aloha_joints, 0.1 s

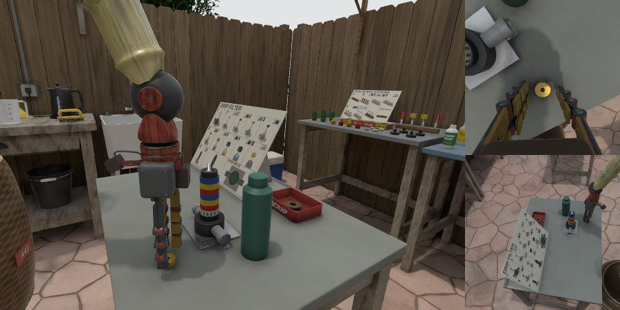R joints 15 17 37 103 0 22 0, 485 -121 40, 0 0 -100, -26 -96 0, 50. Torso joints 244. Base. Camera 481 -540 338, 29 92 -27, 96 -29 2
[0.263, 0.298, 0.650, 1.805, 0.005, 0.387, 0.000, 0.38, 0.244, 0.000, 0.000, 0.000]

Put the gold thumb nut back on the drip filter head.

[0.265, 0.318, 0.664, 1.796, 0.007, 0.355, -0.004, 0.38, 0.244, 0.000, 0.000, 0.000]
